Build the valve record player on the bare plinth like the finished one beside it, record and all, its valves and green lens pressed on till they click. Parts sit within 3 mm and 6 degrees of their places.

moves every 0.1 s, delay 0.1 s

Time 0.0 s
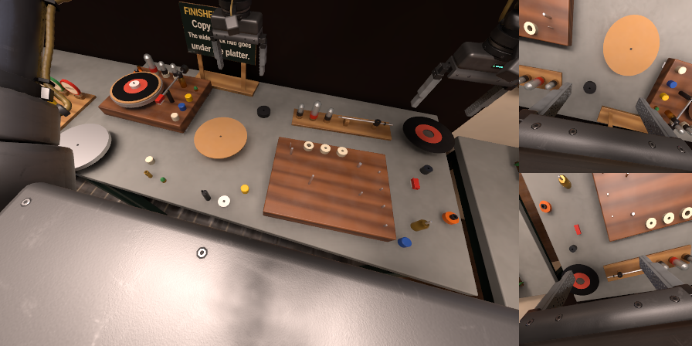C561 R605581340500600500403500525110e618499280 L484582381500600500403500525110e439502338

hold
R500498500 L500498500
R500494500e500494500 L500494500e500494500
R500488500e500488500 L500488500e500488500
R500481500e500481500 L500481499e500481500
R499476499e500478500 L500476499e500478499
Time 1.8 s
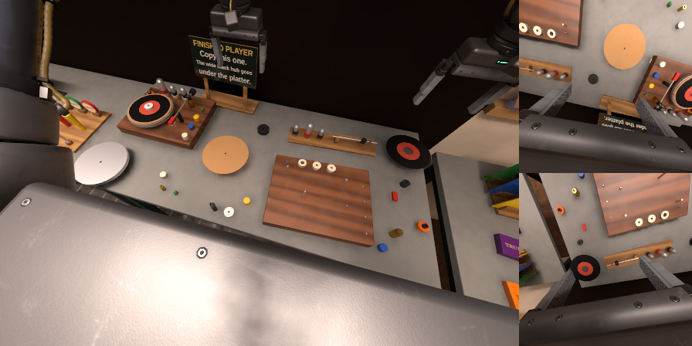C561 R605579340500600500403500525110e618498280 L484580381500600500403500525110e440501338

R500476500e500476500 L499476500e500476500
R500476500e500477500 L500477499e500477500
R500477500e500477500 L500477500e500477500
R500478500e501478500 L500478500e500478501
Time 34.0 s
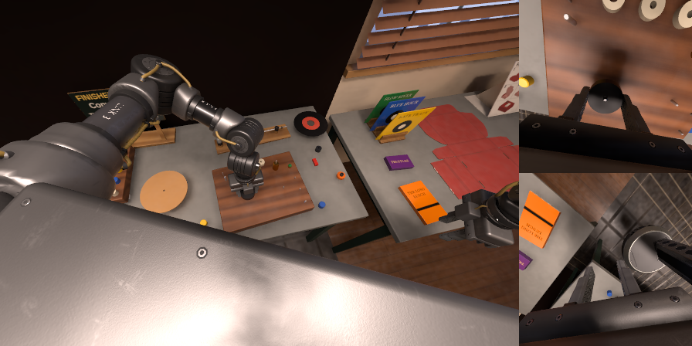C561 R619629281500600500459500409039e655542236 L486667323499600499597501524053e438571349

L500506500
L500506499
L500506499
L500506500
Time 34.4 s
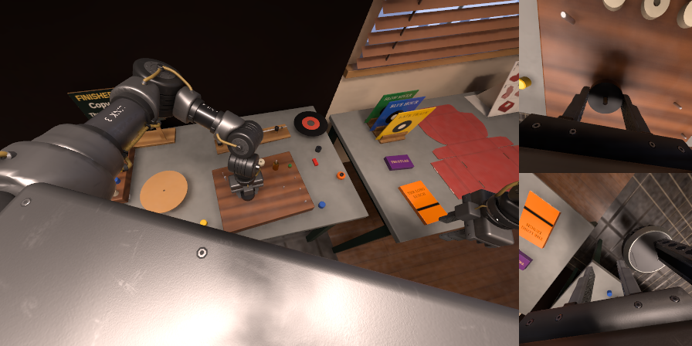C561 R619629281500600500459500409039e655542236 L486670323500600499597501525053e438573348

L500506500
L500506500
L499506500
L499506500
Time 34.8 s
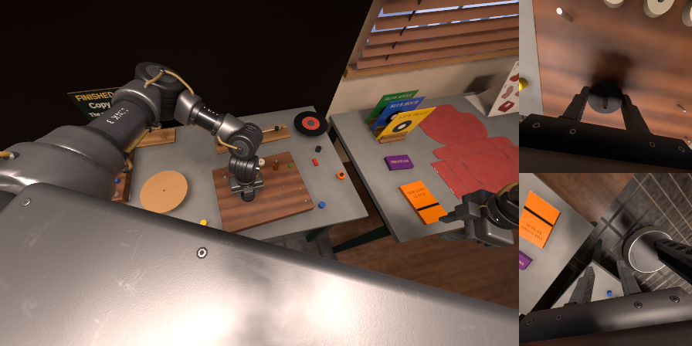C561 R619629281500600500459500409039e655542236 L486672323500600499597501524053e438575348

L500505500
L500505500
L500505500
L500505500
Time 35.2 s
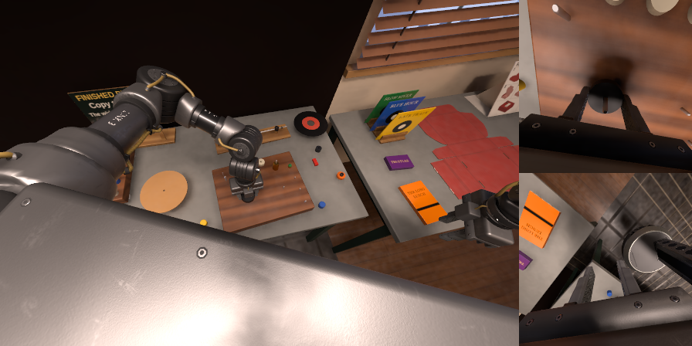C561 R619629281500600500459500409039e655542236 L486674323499600499597501524053e438577347

hold
hold
hold
R492506505500498500506 L500500499500501500515
R483513510500496500500 L500499499
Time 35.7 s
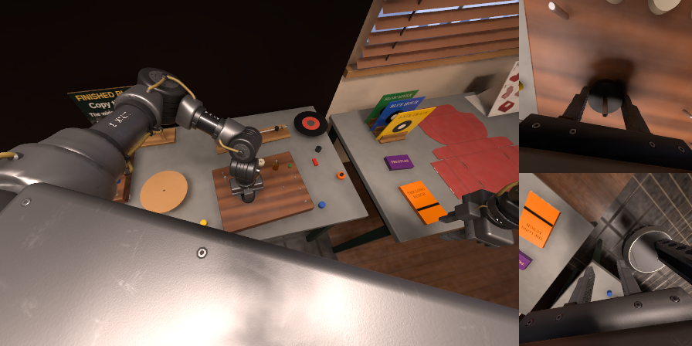C561 R619629281500600500459500409039e655542236 L486675323499600499597501524053e438578347

R471523518500493500500 L499491500
R463530524500491500500 L497480501500499500500
R455536529500489500500 L490467503500498500500e490471508
R451539531500488500500 L480458504500496500500
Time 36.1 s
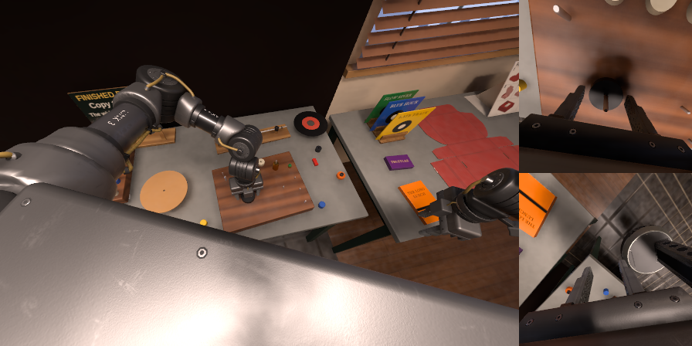C561 R610637287500600500466500406045e652544250 L485672323499600500597501524068e437575348

R450540532500488500500e467523569 L464458506500492500500
R449540532501488500500e461526564 L450463507500487500500
R449540533501488500500 L441469508499485500500
R449539532501488500500 L439472508499485500500
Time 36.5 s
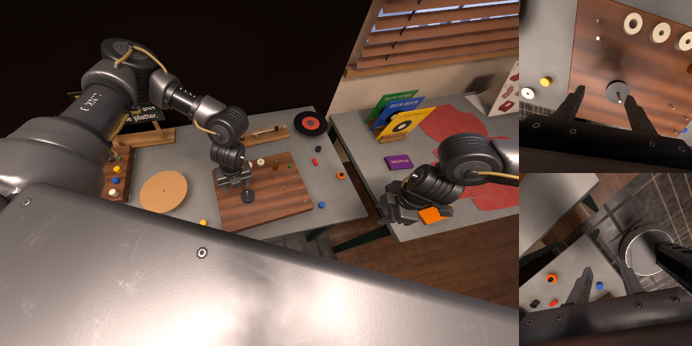C561 R591652299500600500482500402045e639553277 L473657325500600500594500533068e424562350

R449540532500488501500 L438473508500485500500
R451540531501488501500 L438472509500485501500
R455538529501488500500 L439472509500485501500
R462534524501490500500e456524526 L439473509499486500500
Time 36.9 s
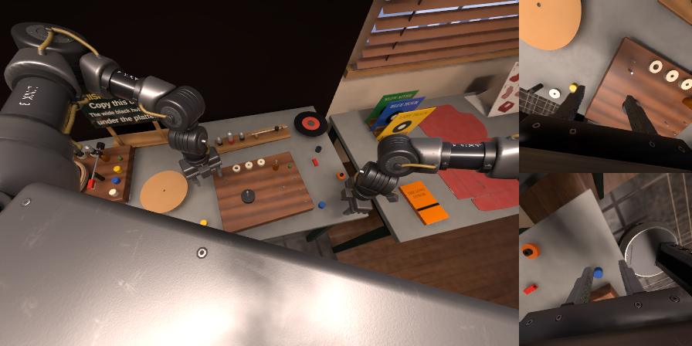C561 R572668311499600499498499400045e622566295 L450646328500600500586500552068e397553343

R476528516500494500500e470518515 L439474508500486500500e435479454
R489522508 L439474508500486500500e442476451
R498513502 L447476507500487501500e455480456
R501505500501500500500 L456479506500489501500e463489460
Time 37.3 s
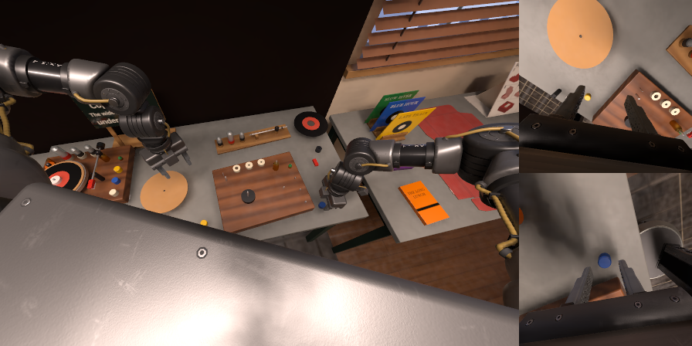C561 R562680318500600499507499400045e609575302 L427636332500600500574500567068e372545326

L468484505500492501500
L477490503500494501500
L487495503
hold
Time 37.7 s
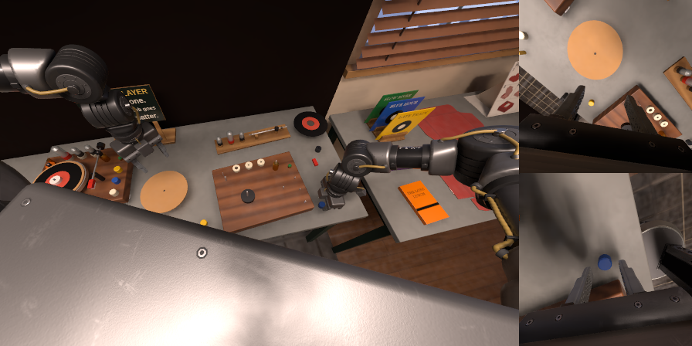C560 R561681318500600500507500400045e608576302 L412630334500600500566500575068e360542314

hold
hold
L501500499
R500504500
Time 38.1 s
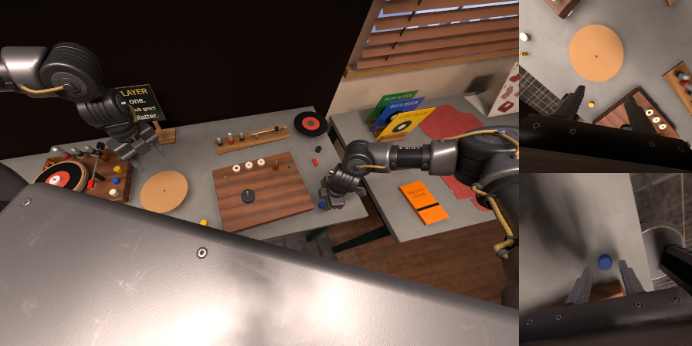C561 R561681318500600500507500400045e608576302 L411629334500600500565501576068e359542313

R501511500
R501516500
R502516500
R501512500
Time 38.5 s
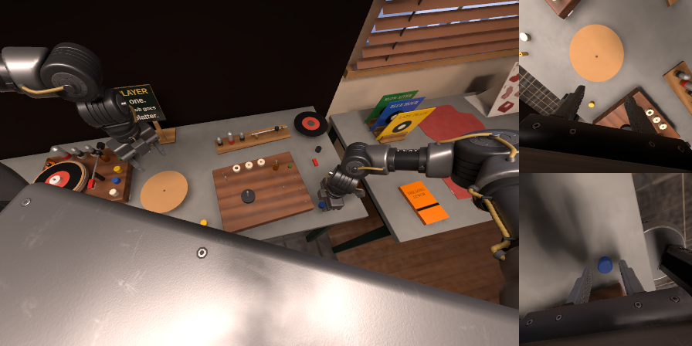C561 R562685318500600500507500400045e608578301 L411629334500600500565501576068e359542313

R500507500
R499503500500500500460
R499502500500500500460
R500501500500500500460
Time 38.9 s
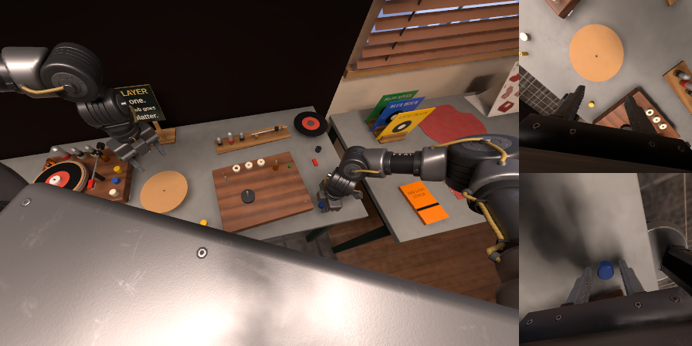C561 R562688318500600500507500400045e607581301 L411629334499600500565501576068e359542313

R500500500500500500462
hold
hold
R500500500
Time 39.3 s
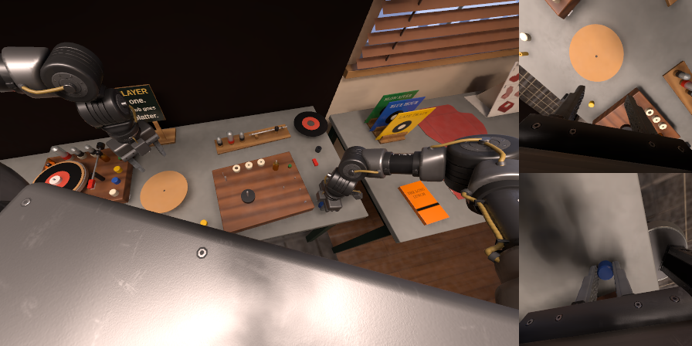C561 R562688318500600500507500400024e607581301 L411629334499600500565501576068e359542313

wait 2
R500490500
R498479501500499500500
R491466505501495500500
R481461509500490500500
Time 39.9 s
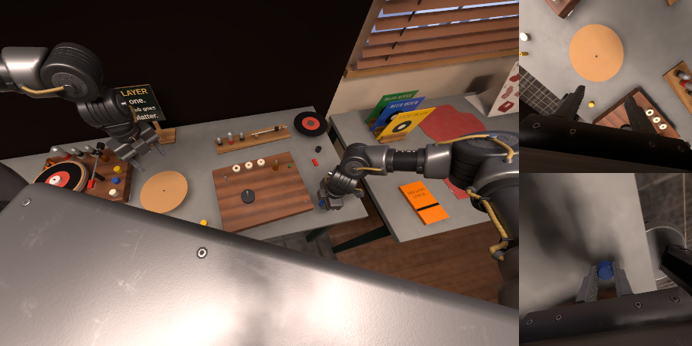C561 R561683319500600500508500400024e608579301 L411629334499600500565501576068e359542313

R467463518500479500500e473471523
R456470524500470500500e458474527
R453479525500467500500
R457486522500471500500
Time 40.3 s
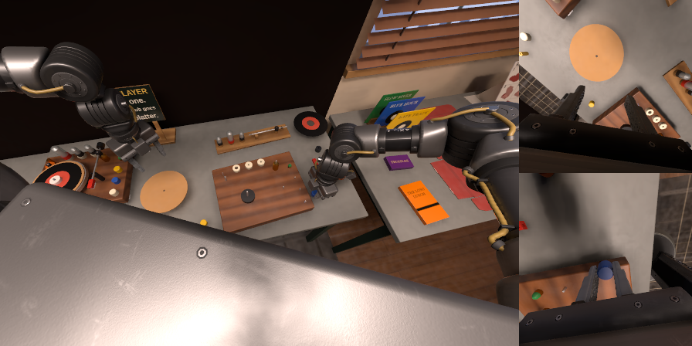C561 R548670325500600500537500407024e599569309 L411629334499600500565501576068e359542313

R472499514500482500500
R486508507
R497510502500498500500
hold
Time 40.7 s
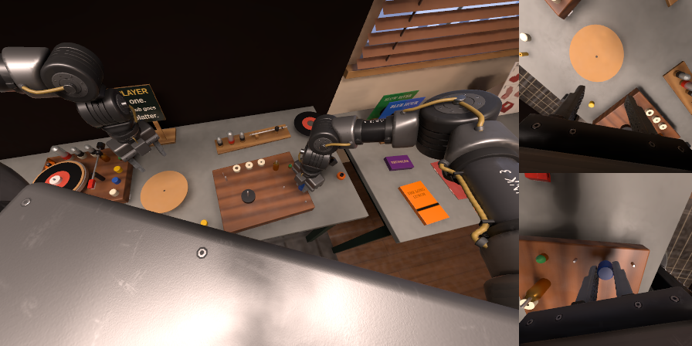C561 R539670330500600500556500417024e587567314 L411629334500600500565501576068e359542313

hold
hold
hold
R500502500
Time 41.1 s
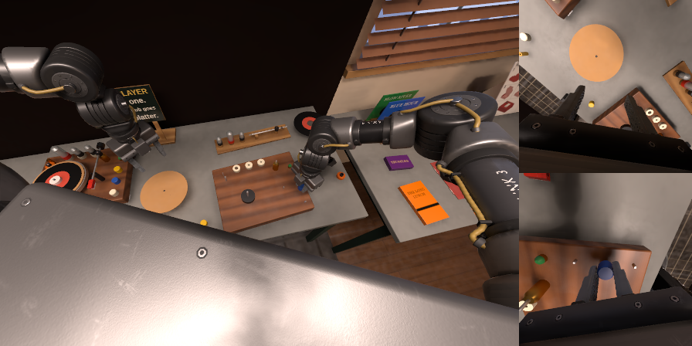C561 R538671331500600500556500417024e586568314 L411629334499600500565501576068e359542313

R500504500
R500505500
R500505500
R500505500
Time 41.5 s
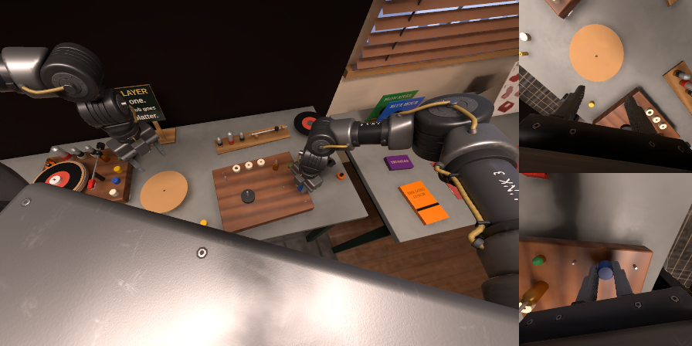C561 R538672331500600500556500417024e586569313 L411629334499600500565501576068e359542313

R500505500
R501505500
R500506500500500501500
R500506500
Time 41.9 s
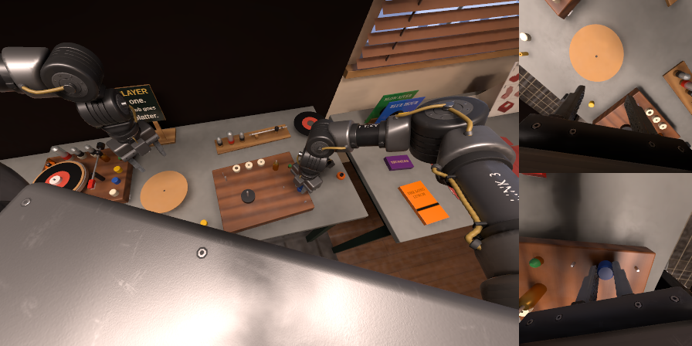C561 R538674331500600500556500417024e585570313 L411629334499600500565501576068e359542313

R500505500
hold
R500501500
hold
hold
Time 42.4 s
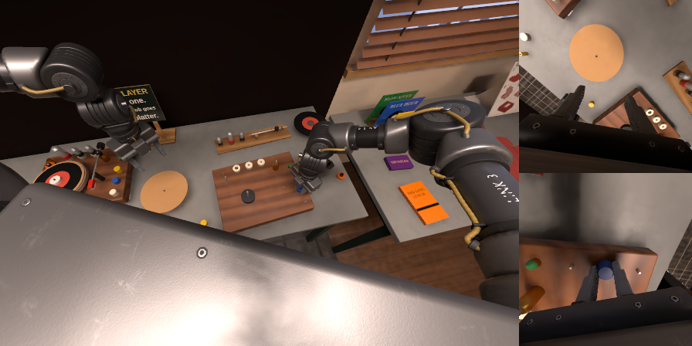C561 R538676331499600500556500417024e586571313 L411629334499600500565501576068e359542313

R500501500500500500515
hold
hold
hold
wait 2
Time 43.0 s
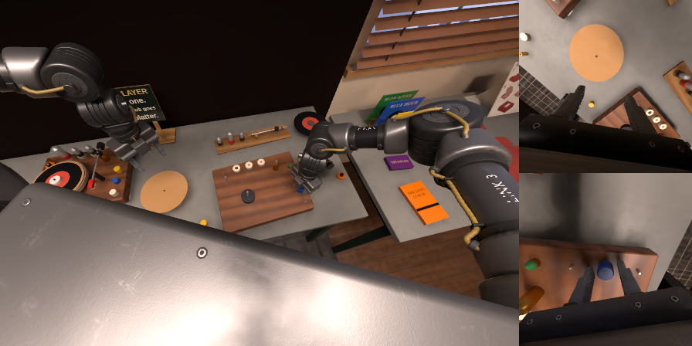C561 R538676331499600500556500417039e585572313 L411629334499600500565501576068e359542313

R501494499
R502485499
R510475496500501500500
R523469490500502500500e526474497
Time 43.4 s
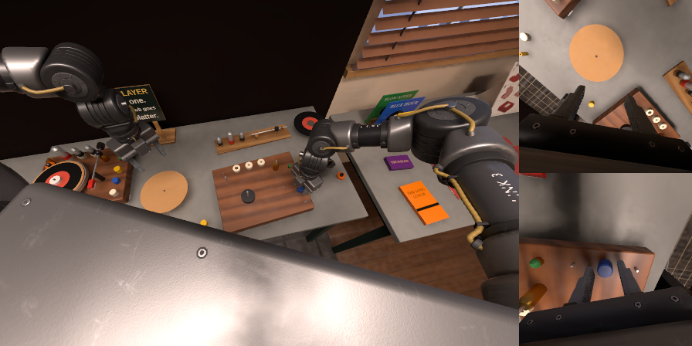C561 R539673331499600500556500417039e586570313 L411629334499600500565501576068e359542313

R539468484500504500500
R551472479500505500500
R559476476500505500500
R561478475499505500500
